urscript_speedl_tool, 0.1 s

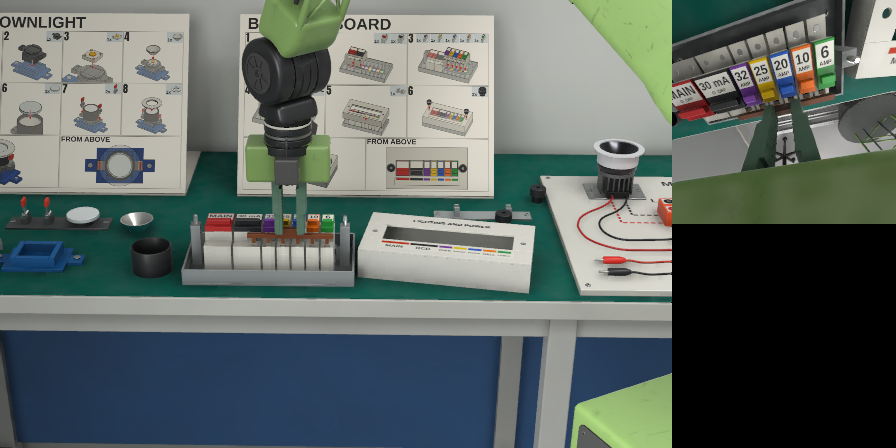R -64 680 1398, 0 100 0, 100 0 -3, 19. Base. Camera 744, 0 43 90, 100 0 0

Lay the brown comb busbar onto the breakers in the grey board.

speedl(in_tool([-0.002, -0.002, 0.022, 0.00, 0.00, 0.00]), a=5)
rq_move(232)
set_base([0.000, 0.000, 0.00])
